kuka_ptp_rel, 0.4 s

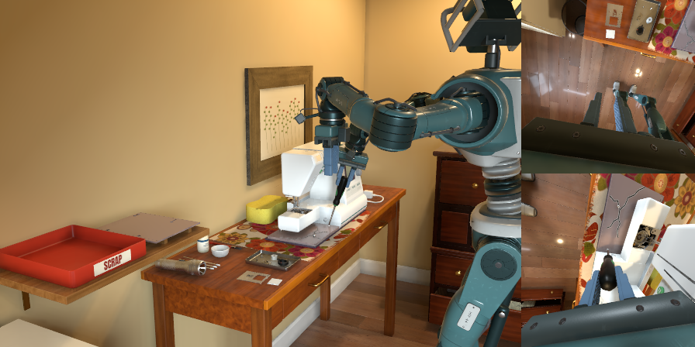R joints 81 36 -97 101 -117 75 133, 509 -138 949, 30 -3 -95, 85 46 26, 25. L joints 81 77 -69 123 95 -102 46, 357 328 1098, 0 0 -100, -1 -100 0, 23. Torso joints 474. Base. Camera -177 1588 1382, 50 -84 -21, -86 -51 -2

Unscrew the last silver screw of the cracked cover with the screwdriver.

R: PTP_REL {A1 -2.78, A2 -0.10, A3 2.82, A4 -0.75, A5 -1.57, A6 1.17, A7 16.81}
R: GRIP(0.3)
L: PTP_REL {A1 -0.06, A2 -0.09, A3 -0.06, A4 -0.12, A5 -0.08, A6 0.04, A7 -0.04}
